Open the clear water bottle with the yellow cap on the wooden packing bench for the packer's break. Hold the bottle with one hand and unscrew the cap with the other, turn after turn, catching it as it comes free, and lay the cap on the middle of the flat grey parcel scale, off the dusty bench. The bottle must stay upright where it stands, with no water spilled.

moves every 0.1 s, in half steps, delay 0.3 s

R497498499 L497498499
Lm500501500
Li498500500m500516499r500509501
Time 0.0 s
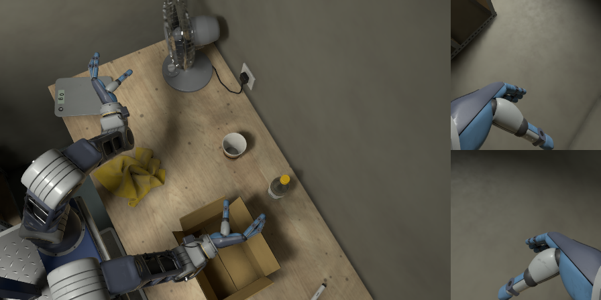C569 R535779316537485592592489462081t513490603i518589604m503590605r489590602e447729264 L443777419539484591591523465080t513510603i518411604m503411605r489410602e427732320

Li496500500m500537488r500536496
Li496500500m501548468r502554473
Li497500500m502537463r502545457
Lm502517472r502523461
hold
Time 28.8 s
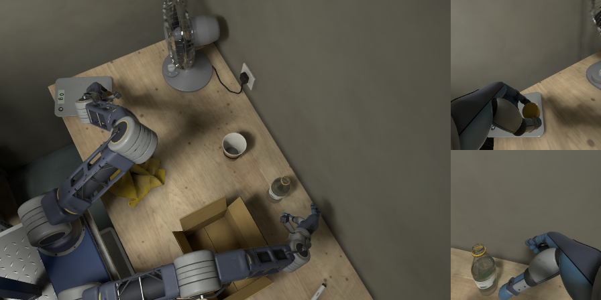C569 R589843331480575564596500529081t512491604i517587605m503588605r489587602e505769275 L420863442536590524556500417015t512481604i513443606m505462553r492463547e459773366

L427564538500492500500e466574568
L441562530e470570557
L455556519502496499500e476562542
L472544512500496500500e489550525
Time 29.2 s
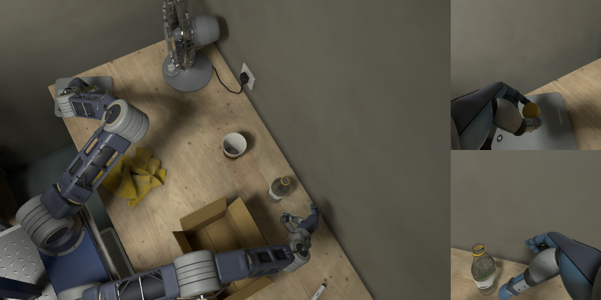C569 R589843331480575564596500529081t512491604i517587605m503588605r489587602e505769275 L401875451535590526560500420015t513481604i513443606m505462553r492463547e451787383

L483528507e492530514
L492510502e499514505
Le503506501
hold
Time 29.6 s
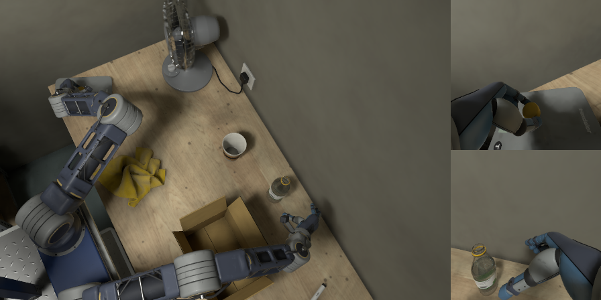C569 R589843331480575564596500529081t512491604i517587605m503588605r489587602e505769275 L394886455534590527563500422015t513481604i513443606m505462553r492463547e447797389

hold
hold
hold
hold
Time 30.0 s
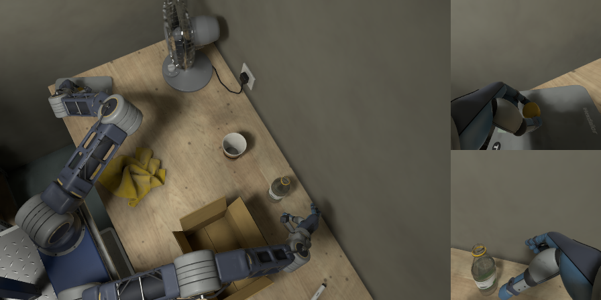C569 R589843331480575564596500529081t512491604i517587605m503588605r489587602e505769275 L393887456534590527563500422015t513481604i513443606m505462553r492463547e448798389

hold
L503516501
L506532503
L505534501
L503526501t501487497i502514496
L500518500t500496499i500505499
L497510499t500501500i500499500
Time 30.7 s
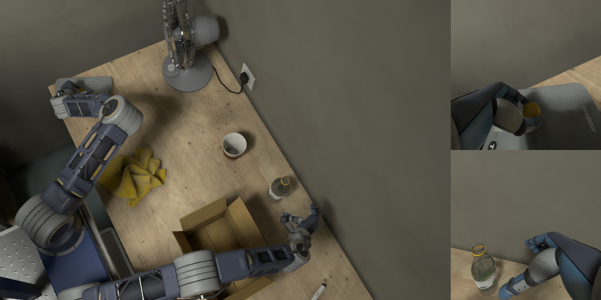C569 R589843331480575564596500529081t512491604i517587605m503588605r489587602e505769275 L394891456534590527563500422015t513481604i513443606m505462553r492463547e448802390

L497504499t500503500i500497500
L499500498t500504500i500495500
L499492498t500514500i501484499m500501504r500501504
L499480498t500511500i500487499m500500505r500503505
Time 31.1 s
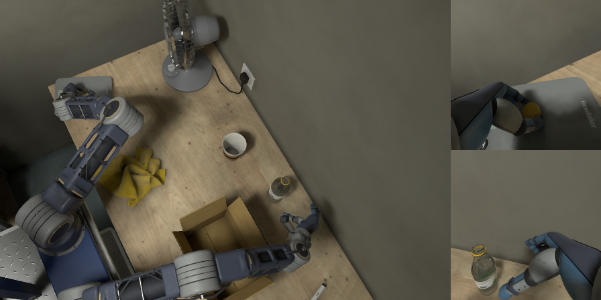C569 R589843331480575564596500529081t512491604i517587605m503588605r489587602e505769275 L394895456534590527563500422018t513482604i513442606m505462553r492463547e448805391

L498456492t500507500i500491500m500500505r500502505e503464489
L499432482i500499500m500500505r500501505e507442480
L501414462m500501504e511424468
L501408446i500501500m500501504r500500503e514416460
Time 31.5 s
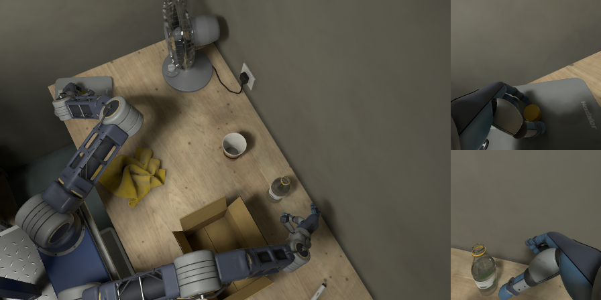C569 R589843331480575564596500529081t512491604i517587605m503588605r489587602e505769275 L394892456534590527563500422035t513493604i513428605m505463557r492466551e448801390

L499426447e510430462
L499448459
L498474476
L499490491
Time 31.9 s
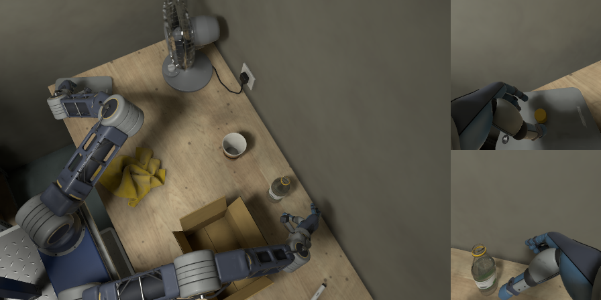C569 R589843331480575564596500529081t512491604i517587605m503588605r489587602e505769275 L394875448534590528563500422035t513494604i513428605m505464562r492466555e450785382

L499498498
hold
hold
hold
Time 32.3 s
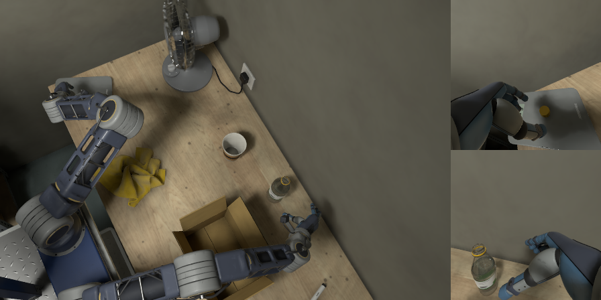C569 R589843331480575564596500529081t512491604i517587605m503588605r489587602e505769275 L395870444534590527563500422035t513494604i513428605m505464562r492466555e451781380

hold
hold
hold
hold
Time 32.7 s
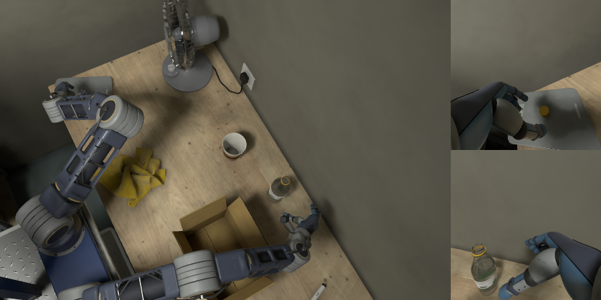C569 R589843331480575564596500529081t512491604i517587605m503588605r489587602e505769275 L395870444534590527563500422035t513494604i513428605m505464562r492466555e450781380

hold
hold
hold
hold
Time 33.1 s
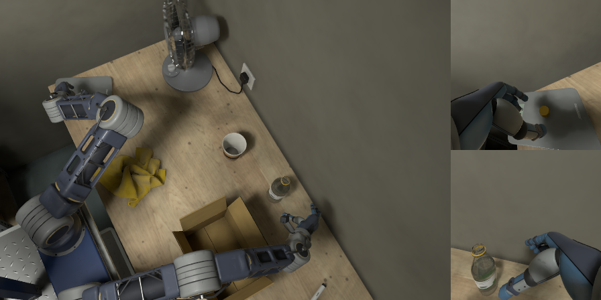C569 R589843331480575564596500529081t512491604i517587605m503588605r489587602e505769275 L395870444534590527563500422035t513494604i513428605m505464562r492466555e450781380

done
